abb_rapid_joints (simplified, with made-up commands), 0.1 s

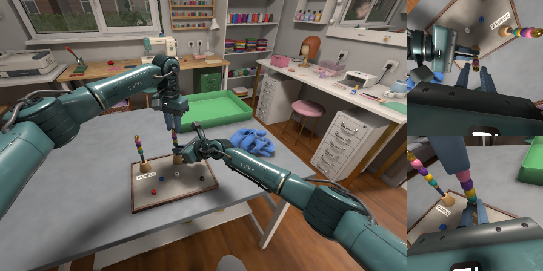R joints 59 1 -73 58 -98 25 -30, 590 184 80, 38 81 -44, 91 -42 1, 10. L joints 87 25 -78 62 -97 98 -164, 591 186 180, 0 0 -100, 34 94 0, 24. Torso joints 382. Base. Camera 115 12 523, 79 11 -61, 14 -99 0
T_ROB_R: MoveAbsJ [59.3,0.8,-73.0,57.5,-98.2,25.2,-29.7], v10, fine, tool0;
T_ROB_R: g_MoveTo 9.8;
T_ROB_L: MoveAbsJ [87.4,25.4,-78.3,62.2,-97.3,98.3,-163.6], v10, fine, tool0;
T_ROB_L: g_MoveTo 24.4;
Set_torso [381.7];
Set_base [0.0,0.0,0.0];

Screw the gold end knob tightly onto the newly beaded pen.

T_ROB_R: MoveAbsJ [59.3,0.9,-73.0,57.6,-98.2,25.1,-29.7], v10, fine, tool0;
T_ROB_R: g_MoveTo 0.0;
T_ROB_L: MoveAbsJ [87.2,25.6,-78.0,62.3,-97.5,98.4,-153.7], v20, fine, tool0;
T_ROB_L: g_MoveTo 21.4;
